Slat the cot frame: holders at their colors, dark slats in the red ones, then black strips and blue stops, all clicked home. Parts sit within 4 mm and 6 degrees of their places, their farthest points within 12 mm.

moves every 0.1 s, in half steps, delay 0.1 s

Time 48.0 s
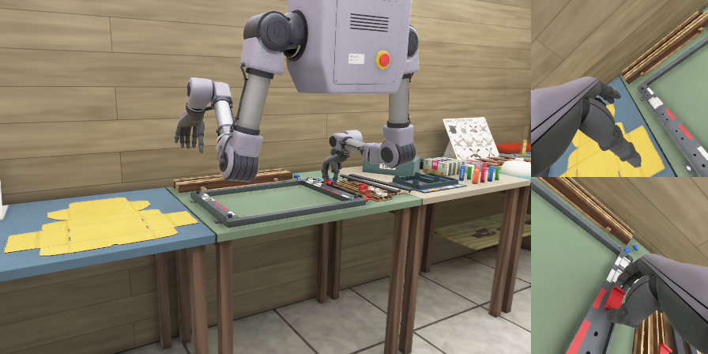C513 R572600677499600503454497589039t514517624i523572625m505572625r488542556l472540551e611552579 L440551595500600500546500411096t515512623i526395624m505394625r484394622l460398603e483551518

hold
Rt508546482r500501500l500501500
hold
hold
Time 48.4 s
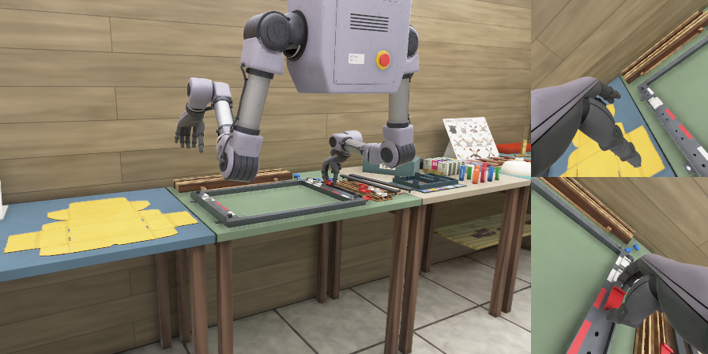C513 R572600678499600503454497588039t515517625i523572625m505572625r488543556l472540551e611552579 L440551595500600500546500411096t515512623i526395624m505394625r484394622l460398603e483551517

hold
hold
R500504502500500502500
R498510502498500502500
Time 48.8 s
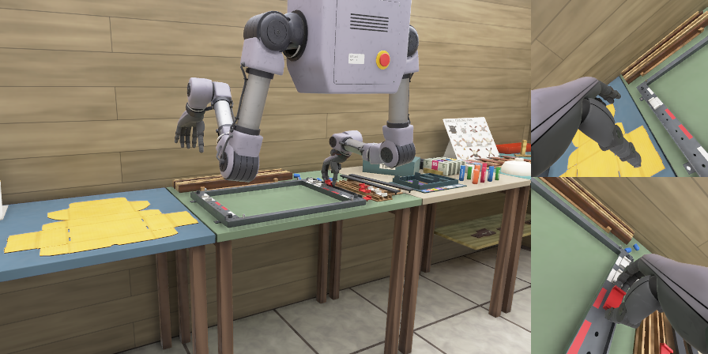C513 R572600678498600503453497588039t517517625i523572625m505571625r488543556l472540551e611552579 L440551595500600500546500411096t515512623i526395624m505394625r484394622l460398603e483551517

R498516504498500502500
R498518504498498502500t504546482
R500518500
R500516500
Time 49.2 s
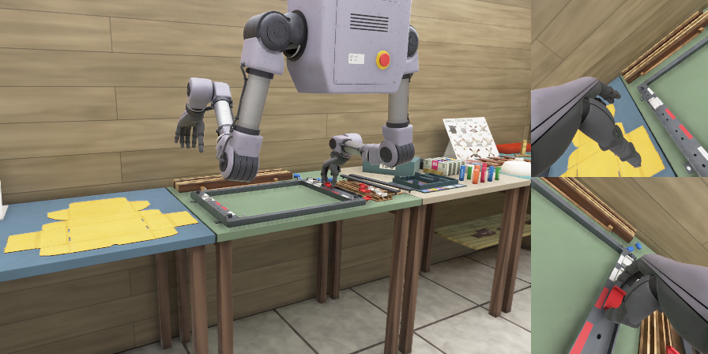C513 R572603678497600502453497588039t516517625i523572625m505571625r488543556l472540551e611552580 L440551595500600500546500411096t515512623i526395624m505394625r484394622l460398603e483551517

R500518498
R500514498
hold
R500510498
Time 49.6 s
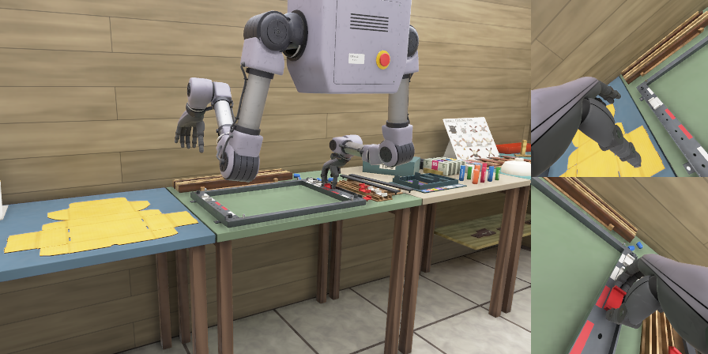C513 R572605678497600502453497588039t515517625i523571625m505571625r488543556l472540551e611552580 L440551595500600500546500411096t515512623i526395624m505394625r484394622l460398603e483551517

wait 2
R500506500t502525494i499488497m500489496
R500502500t500501500i500499500m500499500
R500500500502500500500t500499500i500501500m500501500
hold
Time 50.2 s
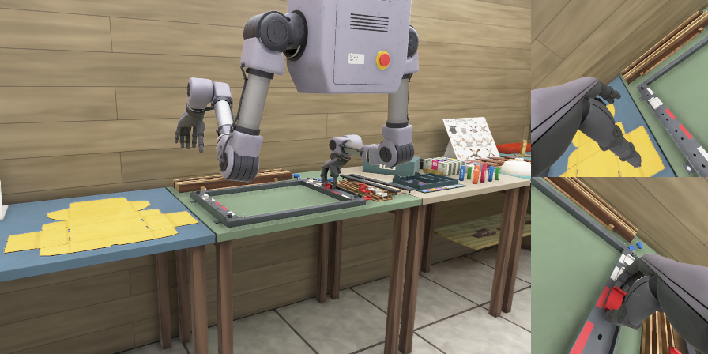C513 R572605678497600501453497588041t515515624i523572625m505571625r488543556l472540551e611552580 L440551595500600500546500411096t515512623i526395624m505394625r484394622l460398603e483551517

Rt500501500i500501500m500501500
Rt500501500i500501500m500501500
R500488500t500497500i500505500m500505500
R502474498t500495499i501508500m500508500r500498505l500499504
R504470492498500498500t500497500r500497506
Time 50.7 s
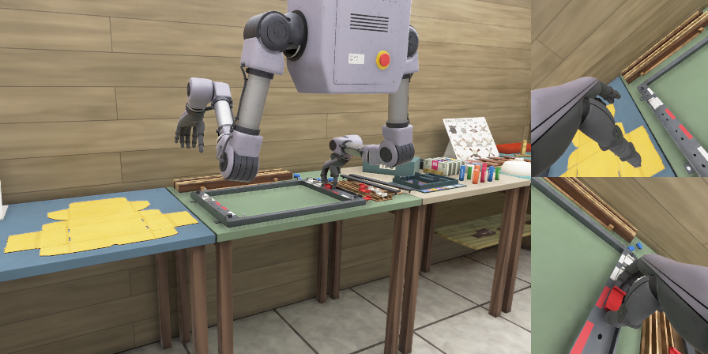C513 R572604678497600502453496588046t515513625i523575625m505575625r488543556l472540551e611552580 L440551595500600500546500411096t515512623i526395624m505394625r484394622l460398603e483551517

R509480484494500496500t500501500i500503500m500503500r500498507l500499504
R513490473490502493500r500499505l500499504
R518500465488502491500r500500504l500499504
R514516469492500494500t500501500l500499503
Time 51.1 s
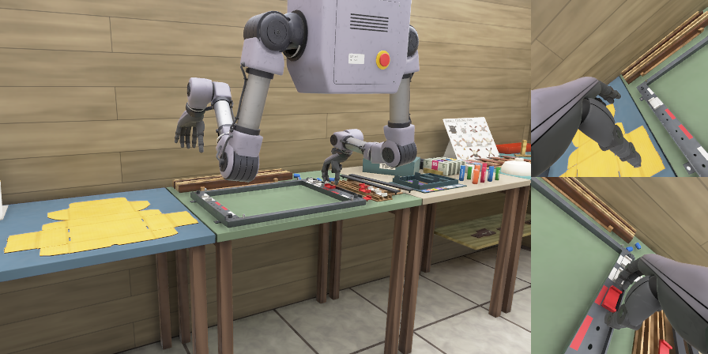C513 R574599675500600499453501588054t515511624i524581625m505581625r489540563l473539556e612552578 L440551595500600500546500411096t515512623i526395624m505394625r484394622l460398603e483551517

R509528480494500496500t500501500l500499502
R505530490r500500501
R502528494
R503532490
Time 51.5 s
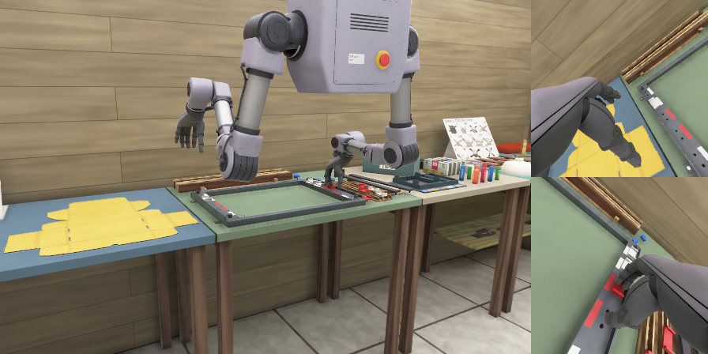C513 R576603670503600495453506588052t515512624i523580625m505580625r489540566l473538559e613552576 L440551595500600500546500411096t515512623i526395624m505394625r484394622l460398603e483551517

R503536488
R505538486
R505540484i500504501m500504501
R507540482m500505502
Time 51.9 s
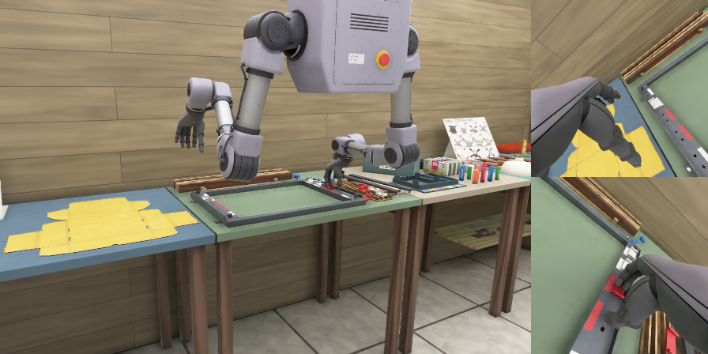C513 R575605671501600498453502588049t515513624i523577624m505577624r489540566l473538559e613552574 L440551595500600500546500411096t515512623i526395624m505394625r484394622l460398603e483551517

Ri501506502m500507502
Ri501507502
Ri501508502m500508502
Rm500509503
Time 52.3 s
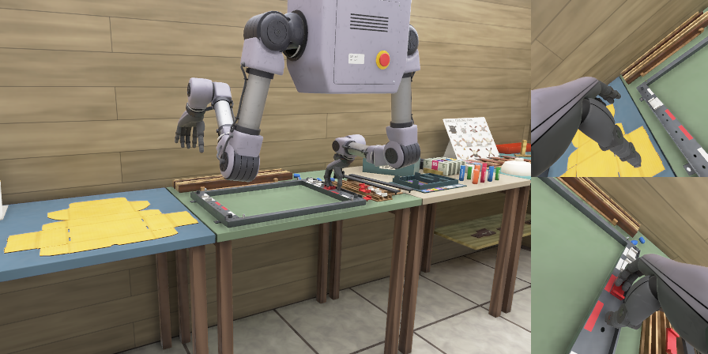C513 R575605671500600499453501588049t515513624i523577624m505577624r489540566l473538559e614552574 L440551595500600500546500411096t515512623i526395624m505394625r484394622l460398603e483551517

R505530484i501509502m500509503
R505516488m500510503
R504494492i501509502
R508472498492500496500m500508502
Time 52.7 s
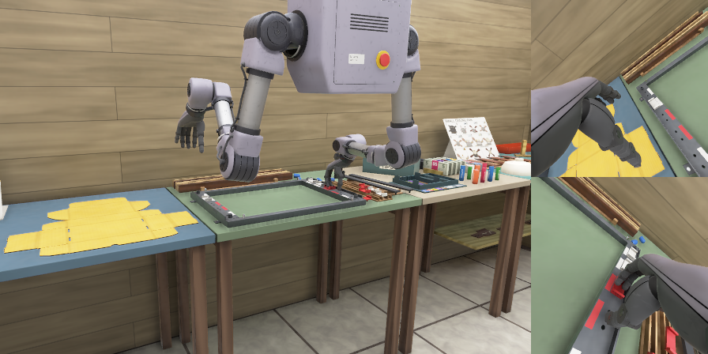C513 R576604670501600498453502588052t515513624i523580625m505580625r489540566l473538559e614552574 L440551595500600500546500411096t515512623i526395624m505394625r484394622l460398603e483551517

R534454504498500498500i500501500m500504501
R564448501504500500500i500495499m500496499
R588468495506500502500i499494499m500494498
R597488491506500504500m500494498
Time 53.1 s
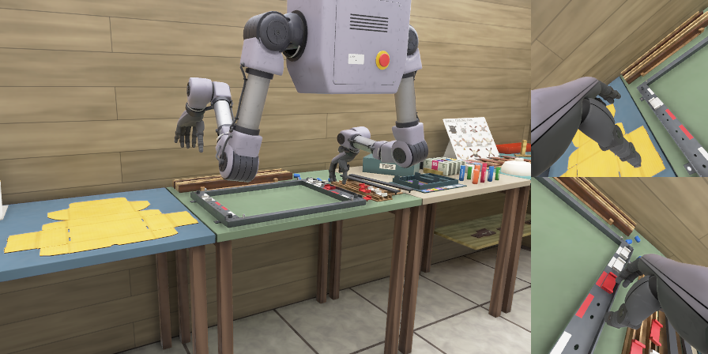C513 R583597670502600497453504588058t515513624i524585626m505586627r489540566l473538559e623550575 L440551595500600500546500411096t515512623i526395624m505394625r484394622l460398603e483551518

R598502493506502504500
R592510493506502504500m500499500
R572516494506500504500
R548516497
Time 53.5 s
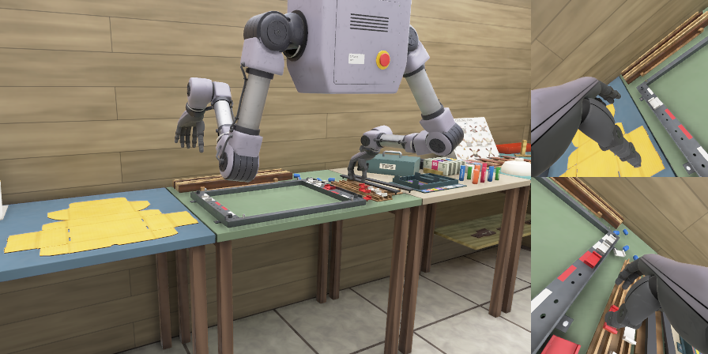C513 R603596669499600501454499589053t515513624i524581626m505581625r489540566l473538559e650538574 L440551595500600500546500411096t515512623i526395624m505394625r484394622l460398603e483551517

R520510499
hold
hold
hold
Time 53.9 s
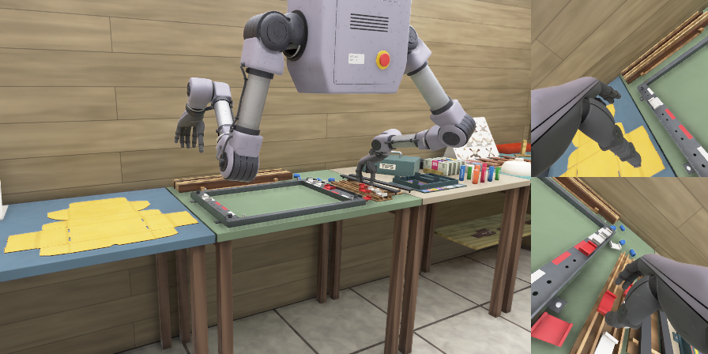C513 R609598668498600503454497589053t515513624i524581626m505581625r489540566l473538559e656533574 L440551595500600500546500411096t515512623i526395624m505394625r484394622l460398603e483551517

hold
R500502500
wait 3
R500508500
R498520500
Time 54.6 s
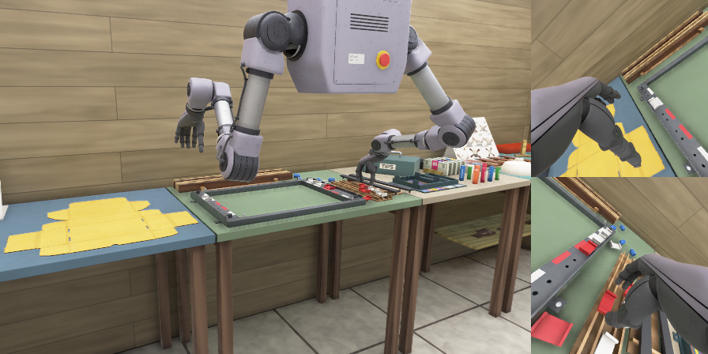C513 R609598668498600503454497589053t515513624i524581626m505581625r489540566l473538559e656533574 L440551595500600500546500411096t515512623i526395624m505394625r484394622l460398603e483551517

R498534500502500502500
R498540500
R500532500
R498522502
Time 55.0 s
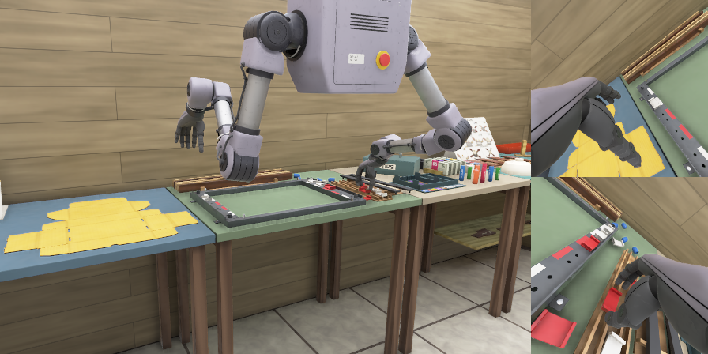C513 R609604668497600503454496589053t515513624i524581626m505581625r489540566l473538559e652537573 L440551595500600500546500411096t515512623i526395624m505394625r484394622l460398603e483551517

R500512500
hold
hold
hold
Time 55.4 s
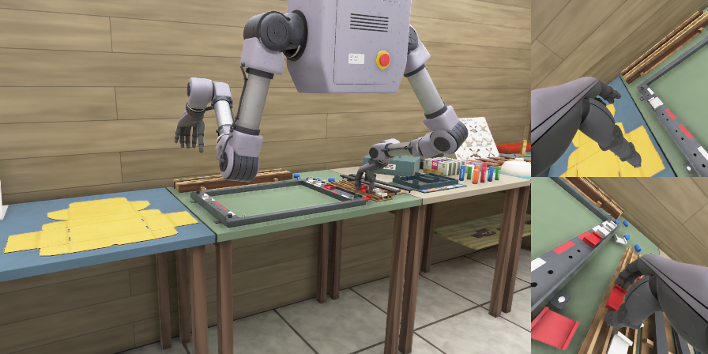C513 R609607668497600504454496589053t515513624i524581626m505581625r489540566l473538559e650538572 L440551595500600500546500411096t515512623i526395624m505394625r484394622l460398603e483551517

Rt500501500i500498500m500498500
Rt500505500i500495500m500495500
hold
Rt500504500i500495500m500495500
Rt500504500i499495500m500495500
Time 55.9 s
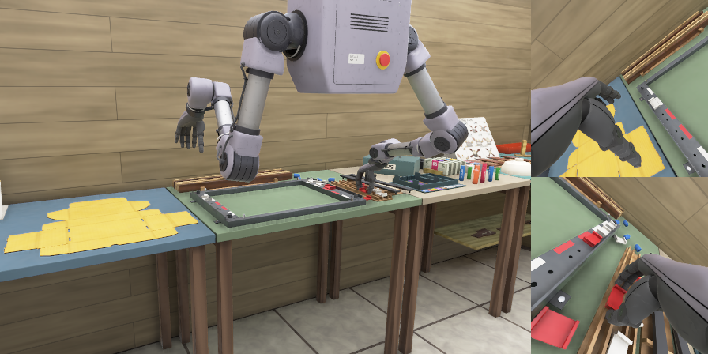C513 R609607668497600504454496589045t515517624i523577626m505577625r489540566l473538559e650538572 L440551595500600500546500411096t515512623i526395624m505394625r484394622l460398603e483551517

Rt500499500i500499500m500500501
Rt501517497i499493498m500494498r500500499l500500499
R500500500t503534490i499485496m500486495r500500497l500500497
R500498500t504545483i498478494m500480492
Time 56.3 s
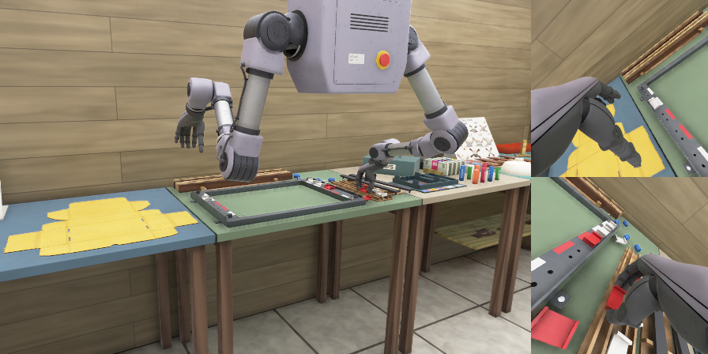C513 R609607668497600504454496589043t515517624i523575625m505575626r489540566l473538559e650538572 L440551595500600500546500411096t515512623i526395624m505394625r484394622l460398603e483551517

R500488500m500480492r500500497l500500498
R498476500t505543483i498476494m500477492r500500497l500500498
R484454507500506500500l500500498
R463438514500514500500t507543483r500500497l500500498
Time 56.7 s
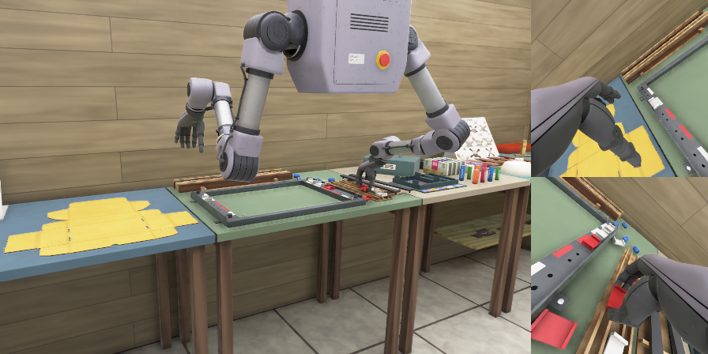C513 R609604668498600503454496589040t513520624i523574625m505574625r489540561l473538556e651537572 L440551595500600500546500411096t515512623i526395624m505394625r484394622l460398603e483551517

R435444527500524500500
R414462534500532500500t507544482r500501497l500501498
R400482539500536500500
R400494539500538498500
